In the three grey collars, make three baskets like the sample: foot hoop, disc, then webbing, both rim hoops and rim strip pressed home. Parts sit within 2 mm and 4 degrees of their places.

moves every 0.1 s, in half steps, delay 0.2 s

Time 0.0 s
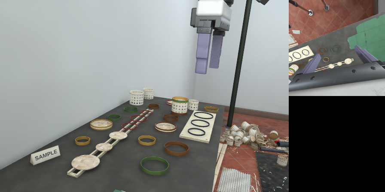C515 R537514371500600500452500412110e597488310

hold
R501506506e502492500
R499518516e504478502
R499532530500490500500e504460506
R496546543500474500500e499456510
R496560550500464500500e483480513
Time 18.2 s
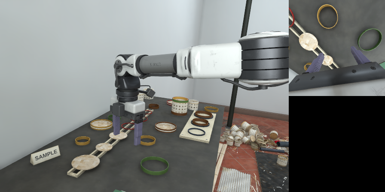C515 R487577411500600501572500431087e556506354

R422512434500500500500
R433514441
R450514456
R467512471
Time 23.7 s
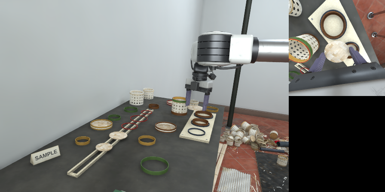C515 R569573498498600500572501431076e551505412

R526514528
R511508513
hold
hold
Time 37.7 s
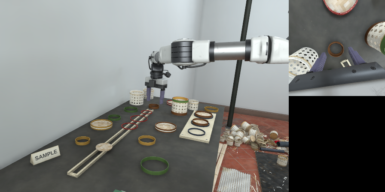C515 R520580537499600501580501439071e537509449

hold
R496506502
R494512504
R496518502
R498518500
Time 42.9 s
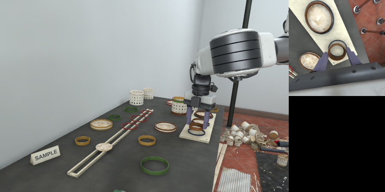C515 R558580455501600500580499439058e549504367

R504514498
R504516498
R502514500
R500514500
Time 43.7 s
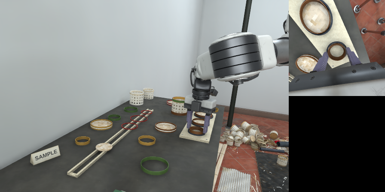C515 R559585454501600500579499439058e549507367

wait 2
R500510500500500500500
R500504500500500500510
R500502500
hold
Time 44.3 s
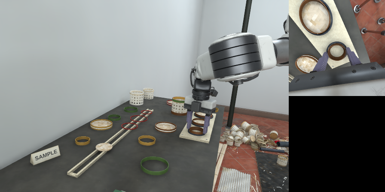C515 R559585454501600500579499439058e548506367

hold
hold
hold
hold
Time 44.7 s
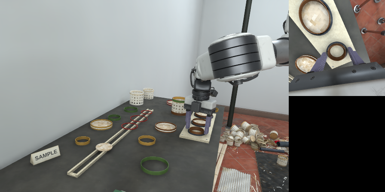C515 R559585454501600500579499439068e548507367

hold
R498482498
R490466495
R460466483
R431476468500500500496
R412486457e531480459
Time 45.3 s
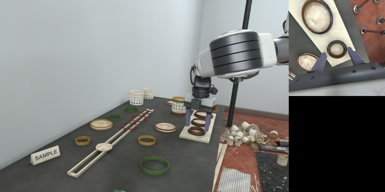C515 R557580454501600500579499439068e550503365

R404492452e525490468
R400496452
R400498452
R402500452
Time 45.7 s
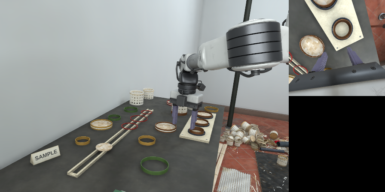C515 R538578445501600500580499439064e556499358

R402500452
R400502452
R402504452
R402504454
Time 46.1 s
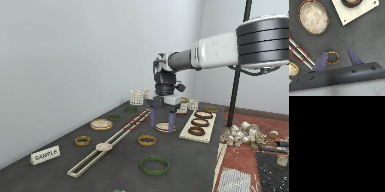C515 R517577435500600500580500439064e557498357

R402506454
R402508452
R404508454e480520524
R410508457
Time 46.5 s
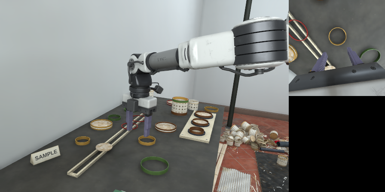C515 R495578425500600500580500439064e554500360

R423510464
R444512473
R464512483
R483506493
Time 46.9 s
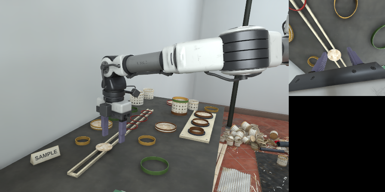C515 R477580416499600500579501439064e549504365

R494502499
hold
hold
hold
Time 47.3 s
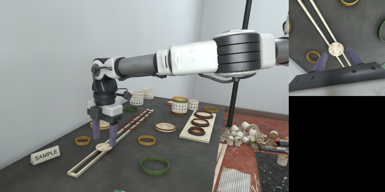C515 R473581415499600500579501439064e549504367

R500514502
R500528504
R498528504
R498516502
hold
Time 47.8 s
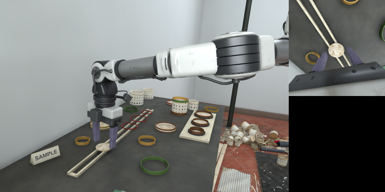C515 R473585415499600500579501439064e548507367

hold
R500500500500500500486
hold
hold
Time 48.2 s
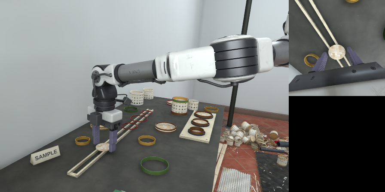C515 R473586415499600500579501439064e548507368

hold
hold
hold
R506484503500500500496
R517466509
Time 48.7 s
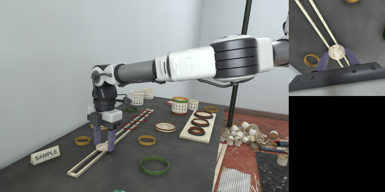C515 R473586415499600500579501439052e548507368

R540456519
R565458529
R584464539500500500500
R594474542
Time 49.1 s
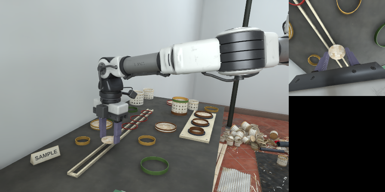C515 R482578419498600500579501439052e551502363

R598482546
R598488548
R598494548
R600498546e509498491
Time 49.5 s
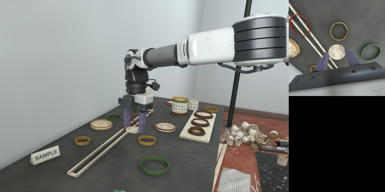C515 R502574429499600500580501439052e556497358

R600500546e505502494
R600500548e500502500
R600504548
R600508548
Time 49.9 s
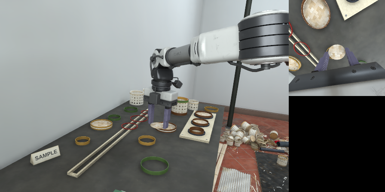C515 R524574438499600500580501440052e557496356

R598506548
R598508546
R592510542
R579512537
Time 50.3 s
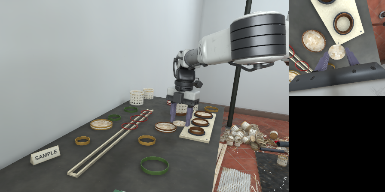C515 R545575448500600500580500440052e553497360

R556512527e478522528
R536512517
R519508508
hold
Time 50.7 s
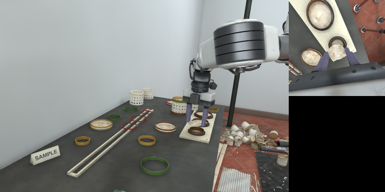C515 R558578454500600500580500439052e549501366

hold
hold
hold
R498514502
R498528502
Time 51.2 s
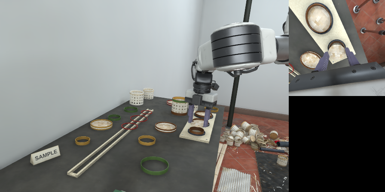C515 R559578454500600500580499439052e548501367

R500528502
R500518500500500500510
R500508500500500500507
hold
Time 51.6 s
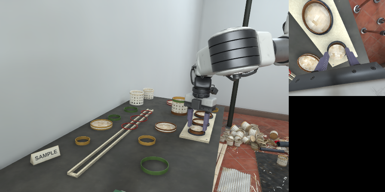C515 R559583455500600500580499440052e548504368

hold
hold
hold
hold
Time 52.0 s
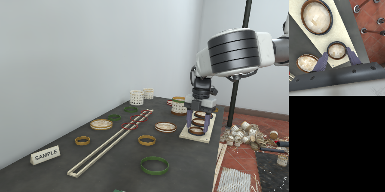C515 R559583454501600500580499440059e548504368

hold
R500482504
R501464512
R505454538
R511454563500500500505
R515458587
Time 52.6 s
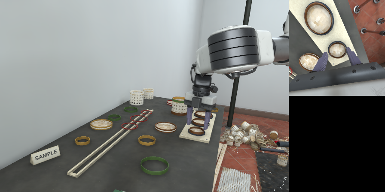C515 R559579456501600500580499440059e546501371

R516464597e451500607
R519472603e458508616
R519478605
R519482607
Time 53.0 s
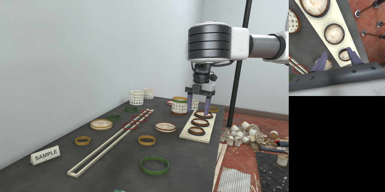C515 R562570475500600499580499439064e536501392

R519486607502500500500
R519488605
R519492605
R519494607
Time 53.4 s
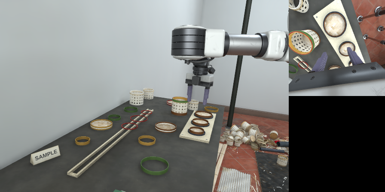C515 R566566498500600500580500439064e532501418

R519498607
R517506605
R517512603e526516600
R516522593
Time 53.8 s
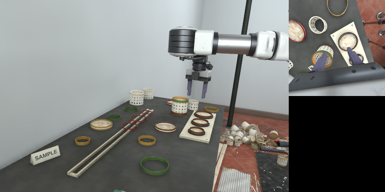C515 R570565521500600500580500439064e534501441

R515528577
R508532549
R502528524
R499518508
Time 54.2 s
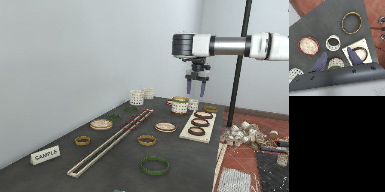C515 R574570539500600500580500439064e540504456

R500506502500500500500
hold
hold
R500500500
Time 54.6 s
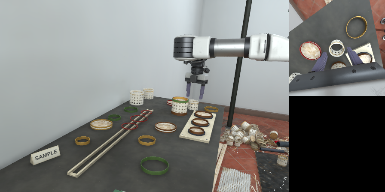C515 R574573541500600500580501439064e541506457

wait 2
R498514500
R498526498
R498528498
R498522500
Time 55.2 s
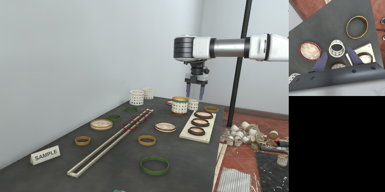C515 R573576541500600500580500439064e541507457

R500512500
hold
R500500500
R500500500500500500486
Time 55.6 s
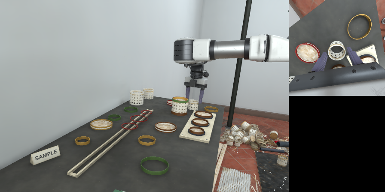C515 R573578541500600500580501439064e541508457

hold
hold
hold
hold
hold
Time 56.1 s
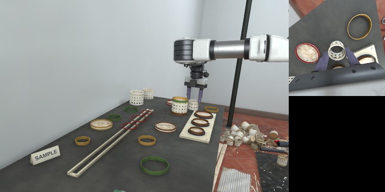C515 R573578541500600500580501439053e541508457

R500484500500500500495
R498462496
R497438488
R494424474
R490422453
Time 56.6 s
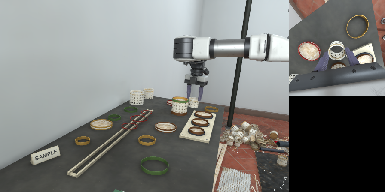C515 R573571540499600501580501439053e540504456

R488428433
R485446417
R482464405e476488408
R481480399500500498500
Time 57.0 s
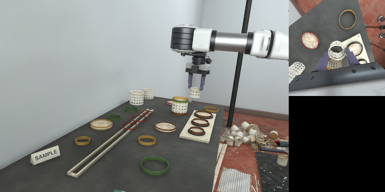C515 R571557527499600501580501439053e535496443

R481492397
R481502395
R483510395
R483516397
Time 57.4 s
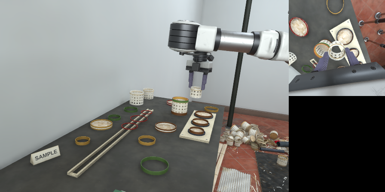C515 R567554505500600501580500439053e532496421

R481520399
R481524399
R481528399
R484532401e537518391
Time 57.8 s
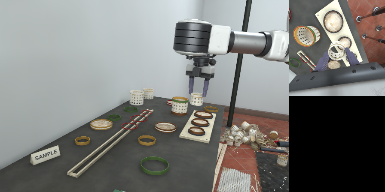C515 R564558486501600500580500439053e533497403

R484534405e545518392
R485534413
R486532427
R491526447498500502500
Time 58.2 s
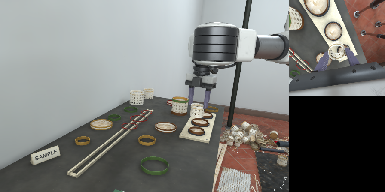C515 R560566463501600500580499439053e544501374

R495520466
R497510486
hold
R500500500
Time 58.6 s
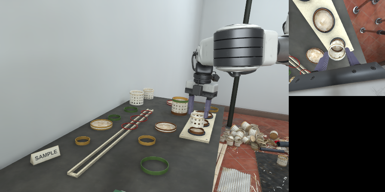C515 R559570455500600500580500439053e549502365

hold
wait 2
R502512500
R504524500500500498500
R502526500
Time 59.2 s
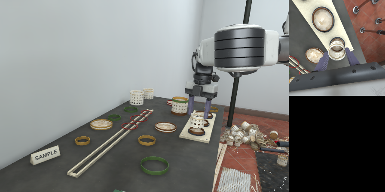C515 R559571455500600500580500439053e549502365

R500520500
R500514500
R500514500
R500516500
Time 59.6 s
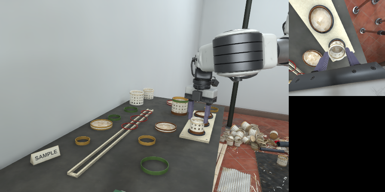C515 R559575455501600500580499439053e549504366

R500520500
hold
R498518500
hold
hold
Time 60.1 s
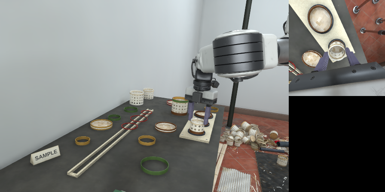C515 R559576454501600500579499439053e549505366

R500510500
R500504500500500500510
R500502500500500500509
hold
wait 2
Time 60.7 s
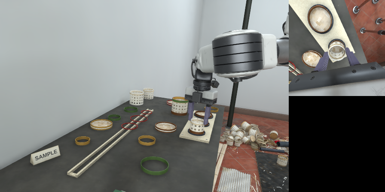C515 R559576454501600500579499439053e549504366

hold
hold
hold
R498480500e502496498
R490462497
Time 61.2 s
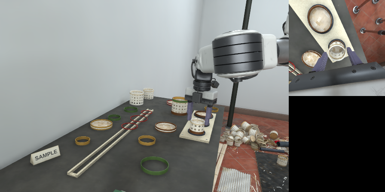C515 R559576454501600500579499439062e549505366

R461460487
R428470478500500500497
R403482472
R393494471
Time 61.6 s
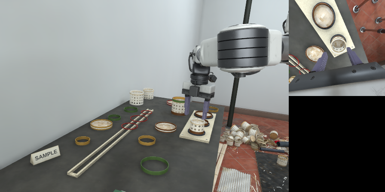C515 R551569452501600500579499439062e552500362

R389502469e507502491
R389508469e502506498
R391512469e497508506
R391514471
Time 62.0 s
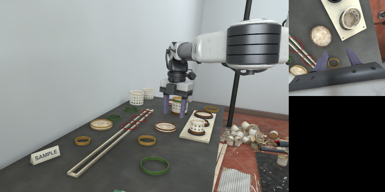C515 R528568446501600500579499439059e553500360

R393516471
R393518471
R391518471
R391520471
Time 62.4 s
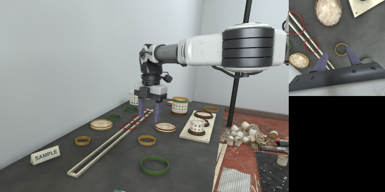C515 R507571441500600500579500439059e552501362

R391520471
R393522471
R393524473
R395526473
